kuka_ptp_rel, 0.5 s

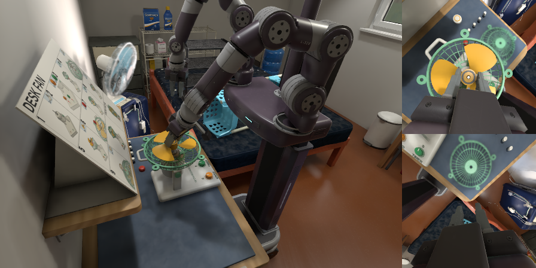R joints 20 10 21 126 -1 23 -73, 320 -286 281, -1 -1 -100, 81 -59 0, 30. L joints -15 -6 74 78 57 23 -94, 429 12 247, 24 -40 -88, -85 -53 0, 37. Torso joints 802. Base. Camera 605 650 754, -34 -74 -58, -93 37 6

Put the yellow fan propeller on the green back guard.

L: PTP_REL {A1 0.01, A2 0.70, A3 2.52, A4 -2.25, A5 1.98, A6 -0.51, A7 -2.15}
L: GRIP(27.0)
